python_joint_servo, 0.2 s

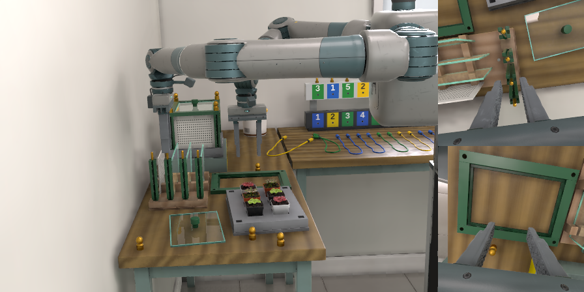R joints 98 46 -118 120 -97 68 -25, 512 -241 99, 0 0 -100, 99 14 0, 60. L joints 91 9 -94 62 -88 87 -119, 733 22 192, 1 0 -100, -14 99 0, 33. Torso joints 779. Base. Camera 334 1522 586, 15 -96 -25, -99 -14 -5
right.servo_j([1.705, 0.806, -2.057, 2.086, -1.689, 1.187, -0.430])
right.gripper.move(0.060)
left.servo_j([1.592, 0.151, -1.643, 1.084, -1.530, 1.516, -2.074])
left.gripper.move(0.033)
torso.move(0.779)
base.move(0.000, 0.000, 0.000)

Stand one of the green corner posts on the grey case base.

right.servo_j([1.705, 0.805, -2.057, 2.085, -1.688, 1.187, -0.430])
left.servo_j([1.565, 0.151, -1.654, 1.080, -1.546, 1.492, -2.085])
